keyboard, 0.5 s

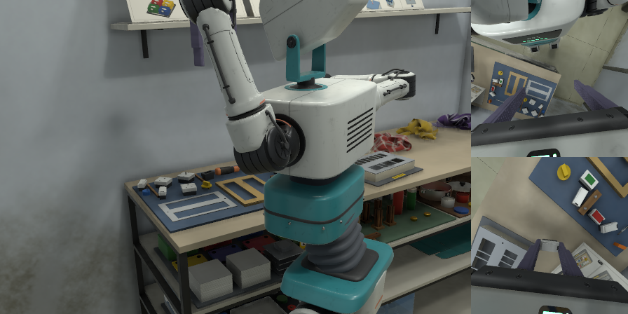R 311 529 1696, -1 100 0, -85 -1 53, 46. L -54 117 1181, 0 100 0, -56 0 -83, 128. Base. Camera 634, -1 31 95, 100 4 0

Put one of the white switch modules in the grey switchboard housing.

R> d124 f4 e19 x10
